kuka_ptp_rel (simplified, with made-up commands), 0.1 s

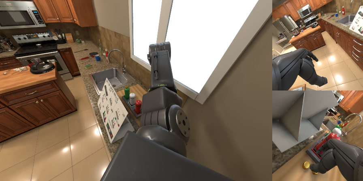R joints -45 116 -53 125 127 56 -2, 201 -466 1015, 4 9 -100, 93 -38 0, 21, tips 12 16 104, 13 63 106, 5 36 62, -9 34 55, -18 33 50. L joints -20 79 30 117 97 -66 6, 426 346 1253, -9 -24 -97, -94 34 0, 37, tips 12 -5 104, 13 -73 106, 5 -37 62, -9 -34 55, -18 -33 50. Torso joints 944. Base. Head -65 42. Camera 88 -76 1621, 31 -68 -67, -91 -42 0

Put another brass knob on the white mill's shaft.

R: PTP_REL {A1 0.27, A2 -1.97, A3 1.09, A4 -1.01, A5 1.00, A6 -1.31, A7 -3.55}
R: GRIP(20.8)
L: PTP_REL {A1 0.00, A2 0.07, A3 -0.10, A4 -0.07, A5 0.04, A6 0.10, A7 -0.05}
L: GRIP(36.8)
